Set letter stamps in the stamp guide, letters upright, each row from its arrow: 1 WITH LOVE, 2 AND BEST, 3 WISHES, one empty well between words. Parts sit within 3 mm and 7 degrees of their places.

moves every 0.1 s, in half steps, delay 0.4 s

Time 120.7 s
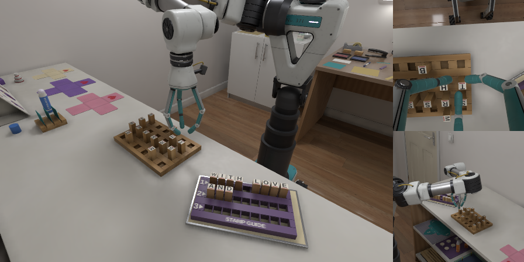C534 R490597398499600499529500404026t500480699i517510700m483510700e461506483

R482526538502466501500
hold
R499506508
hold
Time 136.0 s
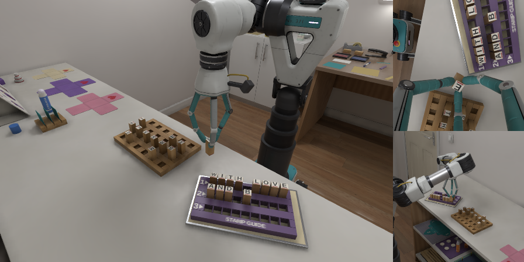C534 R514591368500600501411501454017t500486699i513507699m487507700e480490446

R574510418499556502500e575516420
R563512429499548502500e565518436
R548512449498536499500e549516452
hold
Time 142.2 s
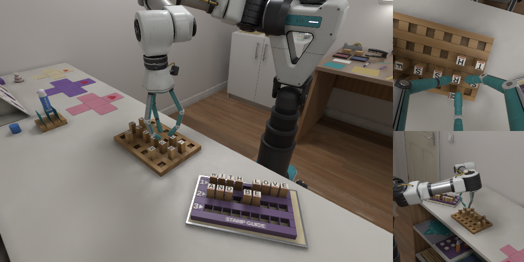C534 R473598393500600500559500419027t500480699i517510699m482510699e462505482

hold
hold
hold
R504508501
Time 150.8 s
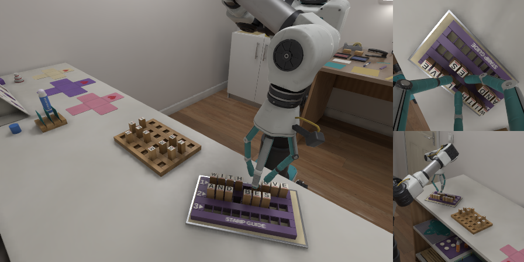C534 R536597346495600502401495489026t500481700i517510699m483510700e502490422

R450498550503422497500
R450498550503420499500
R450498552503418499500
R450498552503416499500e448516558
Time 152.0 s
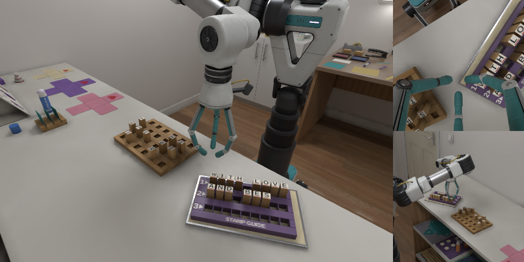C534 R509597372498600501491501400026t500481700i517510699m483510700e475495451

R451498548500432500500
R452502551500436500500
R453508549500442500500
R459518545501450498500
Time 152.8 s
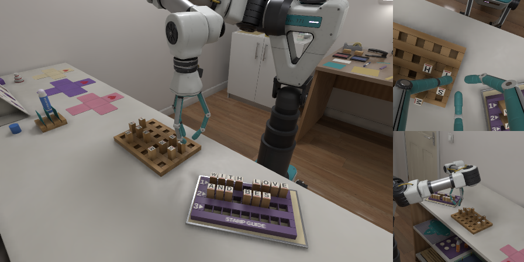C534 R493598388500600499562500422026t500481700i517510699m483510700e465500471

hold
hold
R502508501
R504518501e498508499
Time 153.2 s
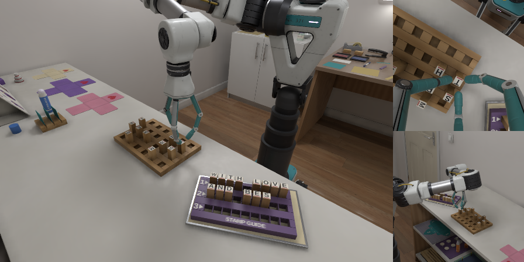C534 R490602391500600500573500432026t500481700i517510699m483510700e463504476

R504526501e498508499
R504524501
R502516501
hold
hold
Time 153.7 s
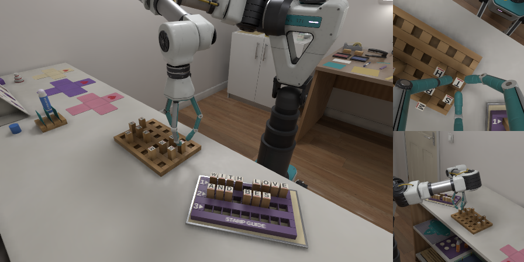C534 R490604392500600500573500432026t500481700i517510699m483510700e463505475

hold
Rt500503500i498499500m503499500
Rt500506500i496498500m504498500
Ri496498500m504497500
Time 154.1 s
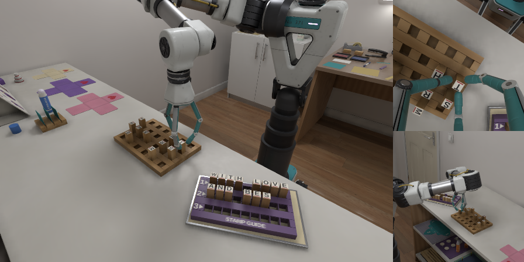C534 R490607392500600500573500432026t500481700i517510699m483510700e463505475

Rt500506500i496498500m504497500
Rt500502499i497499499m503499499
Rt500504498i494497497m506497497
R504494499
R504472499500504500500i494497498m506498498
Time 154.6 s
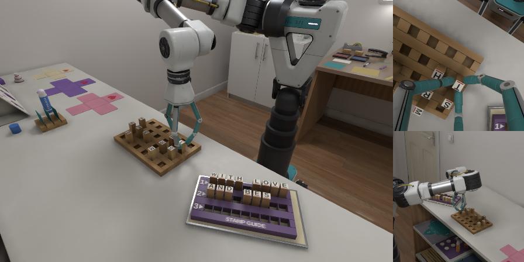C534 R489607392500600500573500432019t500486700i515508700m486508700e463505475

R504444499500508500500
R508424496500522500500
R514420490500538500500
R530434475500552500500e518458479
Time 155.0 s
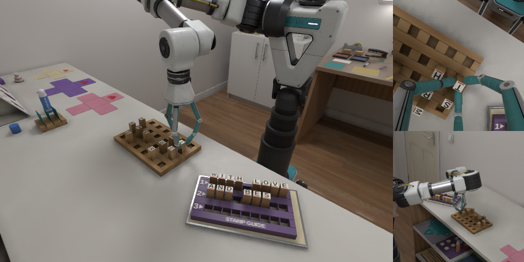C534 R490606392500600500573500432016t500487699i514508699m486507699e463505475

R546452461500562500500
R558472449500568500500
R564486444500572500500
R567494443500576500500
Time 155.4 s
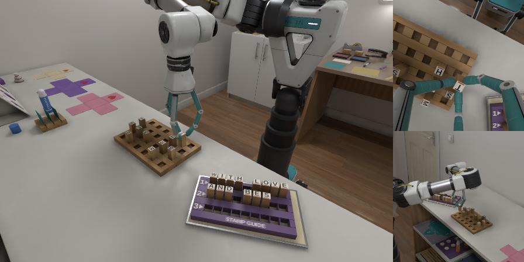C534 R491595391500600500562500422016t500487699i514508699m487508699e465499475

R567498443500580500500e535482425
R567498443500584500500e539480427
R567498443498586499500e542478430
R567498441498588499500e543482432
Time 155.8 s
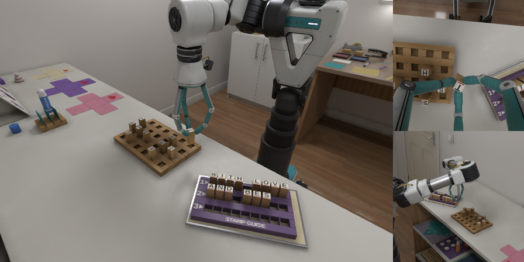C534 R498591383500600500533500406016t500487699i514508699m487508699e468495467

R567498443498588499500e547482432
R565498442498588499500t500502499i494498498m507499498e552482431
R565496442498588499500
R565496442500588500500
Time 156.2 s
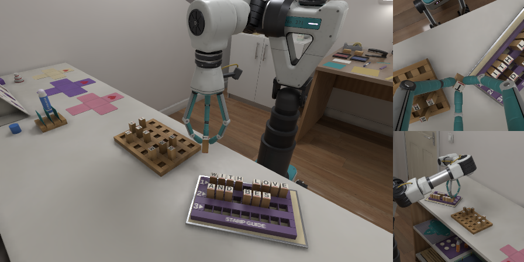C534 R510591373500600500480500402016t500487699i514508699m487508699e477490451

R567498443500588500500
R567498443500584500500e562488439
R567498443498582499500e566488440
R567498443498578499500
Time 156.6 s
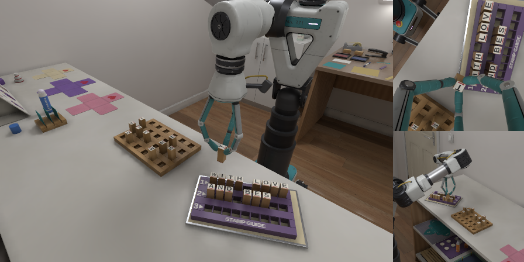C534 R521591363500600500435500424016t500488698i514508699m487508699e486487440

R567500443498576499500
R567502443498570499500
R567504443498564499500
R564508446498556499500t500501500i493499498m506498498e567510447
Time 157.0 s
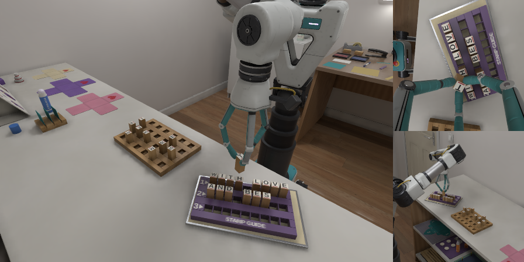C534 R532591353500600500407500464016t500488698i514508699m487508699e497485430

R557512452500548500500
R538510469500532500500
hold
R508500496
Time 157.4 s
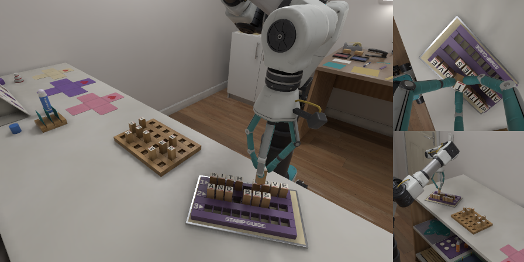C534 R542591343500600500400501504016t500488698i514508699m487508699e508485421

Rt500501500
hold
hold
R504510501499500504500
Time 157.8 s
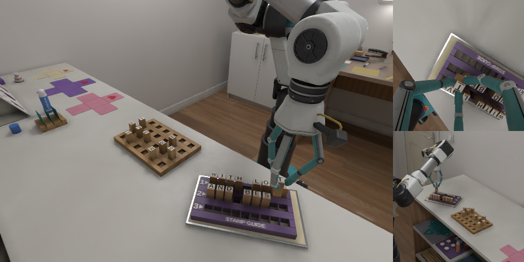C534 R548593338501600500402501521017t500487699i514508699m487508699e514486417

R506524500498502506500
R508540501498502506500
R506546500
R504546501
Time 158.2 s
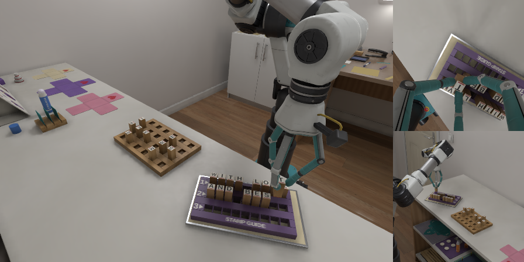C534 R548593338501600500402501521017t500487699i514508699m487508699e514486417

R502540501
R504536501e505520487
R502532501e504518489
R502522501
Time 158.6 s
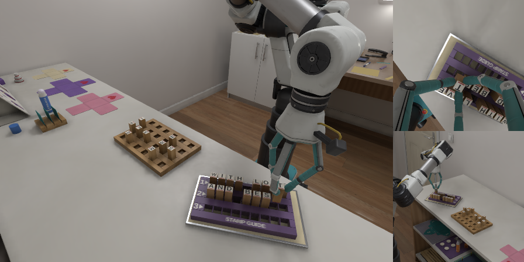C534 R549599338498600499403498522017t500487699i514508699m487508699e515488415

hold
hold
hold
Ri495499499m505499499
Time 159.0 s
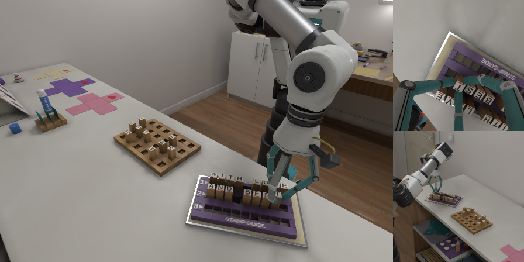C534 R549606338498600499403498522017t500487699i514508699m487508699e516491413

Rt500501500i498500500m502500500
Rt500499500i501500500m499500500
Rt500498500i501501500m499501500
Rt500497500i502501500m498501500
Rt500497500m498501500
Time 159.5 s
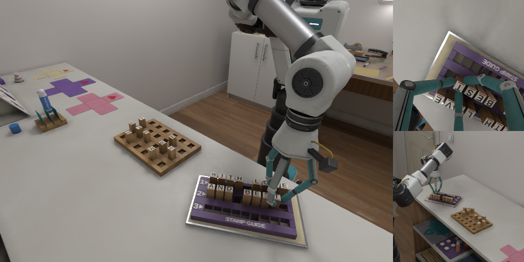C534 R549607338498600499403498522017t500487699i514508699m487508699e516492413

Rt500497500i502501500m498501500
Rt500497500i501500500
R502494501t500497500
R501474503500498500500
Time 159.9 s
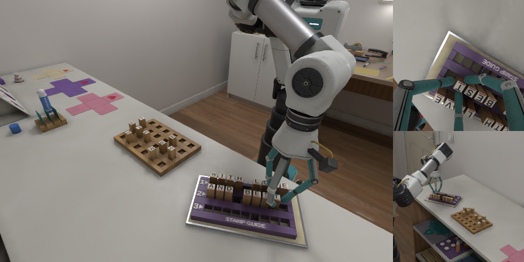C534 R549607338498600499403498522023t500484699i516510700m484510700e516492413

R495452507500494500500
R472442526500480500500
R443448548502466501500e442470550
R417466566502452501500e422474564
R406482575502444501500
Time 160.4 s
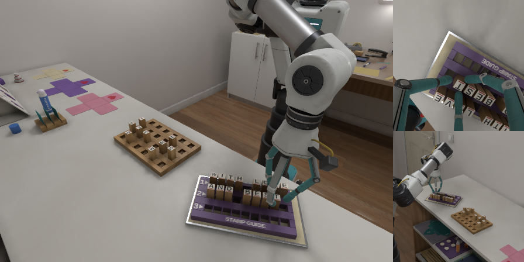C534 R548604338498600499402498521027t500480699i517510700m483510700e515490414

R402494580502438501500
R399498581502434501500
R399498581502430501500e412510581
R400498579504426501500e416512587
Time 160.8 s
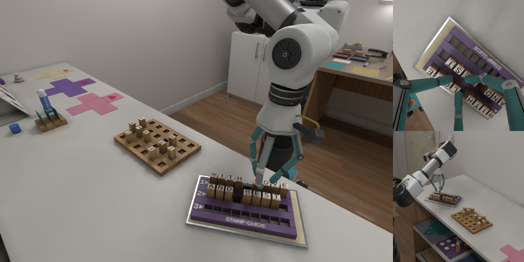C534 R537597347498600499400498498027t500480699i517510700m483510700e503485424

R402498580504424501500e422516589
R402498580502422501500e424520594
R402500580502420501500e429522598
R400498579502418501500e436526598
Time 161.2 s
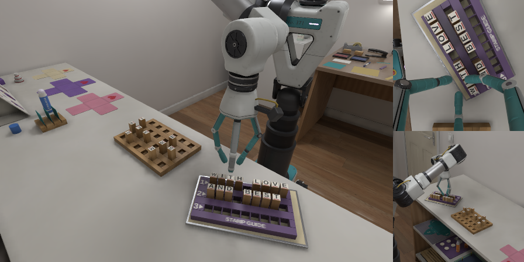C534 R519597361499600498409498459027t500480699i517510700m483510700e488485439

R399498581504416501500e441528600
R399498581504416501500e447530602
R400498579502416501500e453532602
R402498580502416501500e460532602
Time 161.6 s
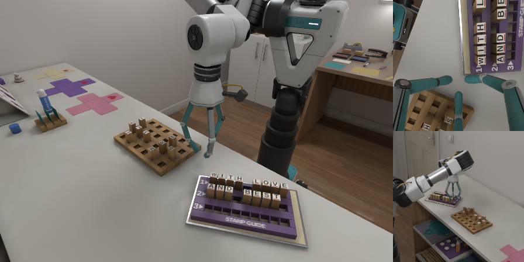C534 R502597374499600498436498423027t500480699i517510700m483510700e476488455

R402498580502418501500e466532603
R402498580501420503500e470540598
R402498580501422503500e470558604
R402498580501424503500
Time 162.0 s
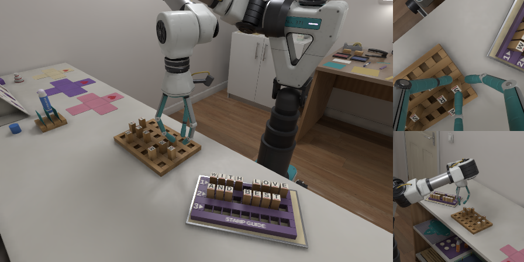C534 R485597387500600499480499402027t500480699i517510700m483510700e467493473

R399498581502428501500
R399498581502432501500
R404500579502436501500e496534577
R410506574502440501500e499530568
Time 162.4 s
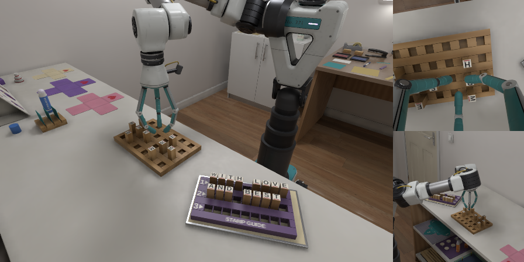C534 R468597401500600499525499403027t500480699i517510700m483510700e462501490

R428518559501450503500e500522547
R447528543501460503500e499524532
R470522524501474503500
hold
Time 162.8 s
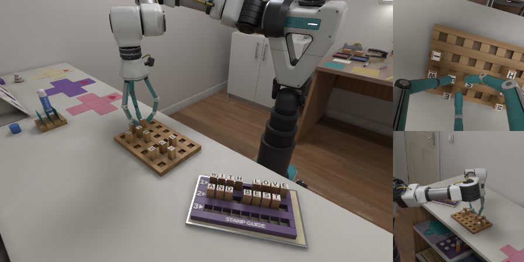C534 R453597412501600499556499417027t500480699i517510700m483510700e461506502

R499502504
hold
R504498501500500500500
hold
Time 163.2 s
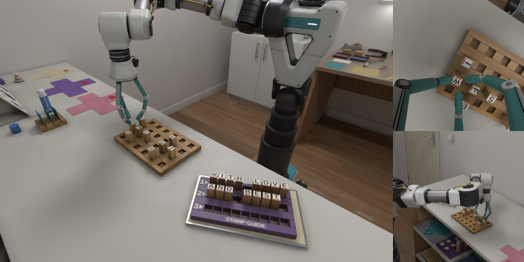C534 R444602419500600500573500432027t500480699i517510700m483510700e461510508

hold
R503508499
R503518499
R503526499
R503524499
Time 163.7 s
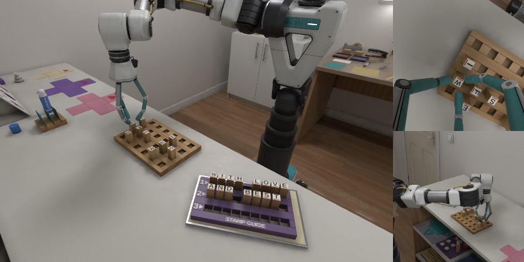C534 R444602420500600500573500432027t500480699i517510700m483510700e461510509

R504516501
hold
hold
hold
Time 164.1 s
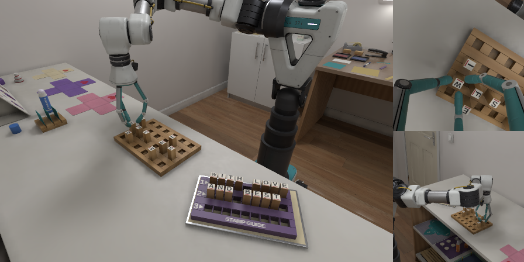C534 R444605419500600500573500432027t500480699i517510700m483510700e461511508

Rt500502500i497499500m502498500
Rt500504500i495498500m504497500
Rt500504500i495498500m504497500
Rt500504500i495497500m505498500
Rt500504501i500500499m501500500
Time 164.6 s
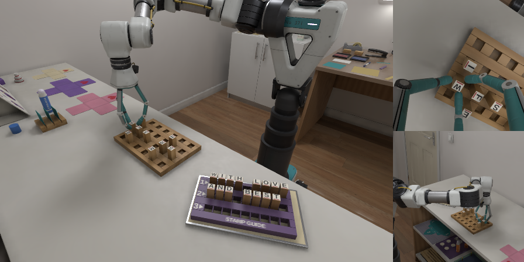C534 R444607419500600500573500432026t500481699i517509700m483510700e461512508

Rt500501500i496498499m504498499
R502492501t500503498i493496497m507496497
R503470499500502500500t500502498
R503442497500506500500i493497498m507497498
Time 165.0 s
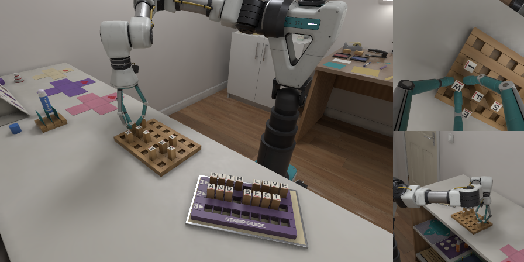C534 R444607419500600500573500432019t500485700i514508700m486508700e461512508

R510420491500520500500i494498498m506498498
R519414481500534500500
R536432460500548500500
R551456440500556500500
